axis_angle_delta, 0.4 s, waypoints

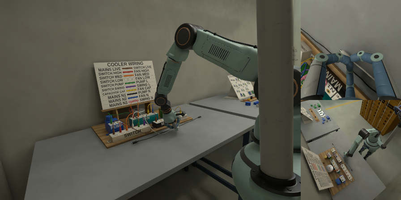R 506 -52 825, 4 -45 -89, -2 89 -46, 1, tips 0 -9 127, 8 1 132, -9 2 131. Base. Camera -175 567 1227, 82 -53 -22, -55 -83 -6

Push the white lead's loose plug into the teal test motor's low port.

position: 0.2 1.0 5.1; rotation: 0.71 -0.47 -0.52 15.1; gripper: 0.2; thumb: 0.0 0.7 -0.3; index: -1.9 -0.8 -1.5; middle: 1.9 -0.8 -1.4
base: 0.0 0.0 0.0
